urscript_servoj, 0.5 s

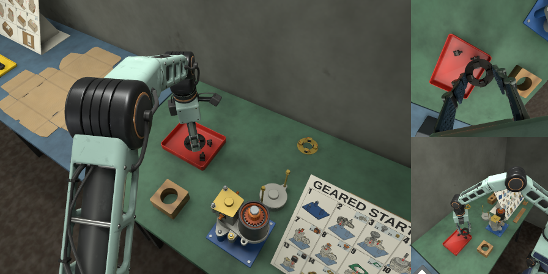R joints -25 47 2 78 -2 57 72, 557 260 986, -2 -1 -100, -70 -71 2, 59. Torso joints 442. Base. Camera 163 -159 1719, 45 42 -79, 58 -81 -10
servoj([-0.4323, 0.8202, 0.0435, 1.3565, -0.0406, 0.9865, 1.2600])
rq_move(146)
set_torso([0.442])
set_base([0.000, 0.000, 0.0000])

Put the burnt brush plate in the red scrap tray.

servoj([-0.4985, 1.0472, 0.0380, 1.1107, -0.0393, 0.9904, 1.3133])
rq_move(164)
